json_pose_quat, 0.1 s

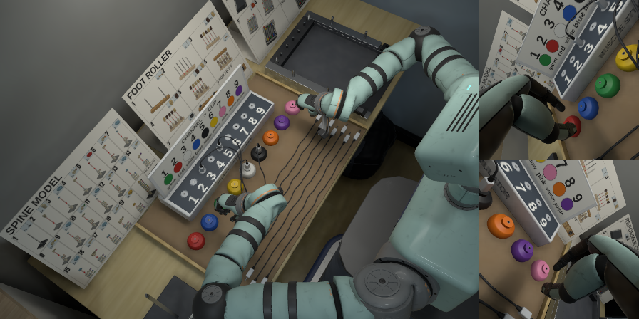R 450 -218 121, 5 -25 -97, 100 -6 7, 12, tips 13 22 104, 13 57 105, 6 36 62. L 464 184 124, 5 25 -97, -100 -4 -6, 12, tips 13 -22 104, 13 -57 105, 5 -37 62. Base. Camera 161 461 1273, 29 -34 -90, -83 -56 -5
{"right": {"position": [0.450, -0.218, 0.121], "rotation": [0.109, 0.724, 0.678, -0.066], "gripper": 0.012, "thumb": [0.013, 0.022, 0.104], "index": [0.013, 0.057, 0.105], "middle": [0.006, 0.036, 0.062]}, "left": {"position": [0.464, 0.184, 0.124], "rotation": [0.109, -0.717, 0.685, 0.071], "gripper": 0.012, "thumb": [0.013, -0.022, 0.104], "index": [0.013, -0.057, 0.105], "middle": [0.005, -0.037, 0.062]}, "base": [0.000, 0.000, 0.000]}

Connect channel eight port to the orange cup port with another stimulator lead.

{"right": {"position": [0.441, -0.243, 0.099], "rotation": [0.154, 0.710, 0.675, -0.127]}, "left": {"position": [0.449, 0.214, 0.103], "rotation": [0.154, -0.702, 0.682, 0.133], "thumb": [0.013, -0.021, 0.104], "middle": [0.005, -0.037, 0.061]}}
